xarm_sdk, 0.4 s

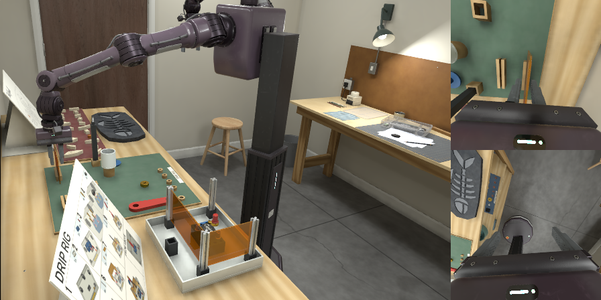R 504 -183 393, 0 0 -100, 0 -100 0, 110. L 375 685 72, 0 0 -100, 44 90 0, 20. Base. Camera -758 1318 655, 51 -77 -39, -81 -58 8
right.set_servo_cartesian([504.1, -182.6, 393.0, 180.0, 0.1, 0.0])
right.set_gripper_position(850)
left.set_servo_cartesian([375.3, 685.1, 72.2, -179.9, 0.2, 153.9])
left.set_gripper_position(155)
base.move(0.0, 0.0, 0.0)

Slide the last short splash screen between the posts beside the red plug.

right.set_servo_cartesian([504.2, -182.5, 393.1, 180.0, 0.2, 0.0])
left.set_servo_cartesian([376.3, 684.7, 72.7, -180.2, -0.1, 153.9])
left.set_gripper_position(1)
base.move(0.0, -0.1, 0.0)
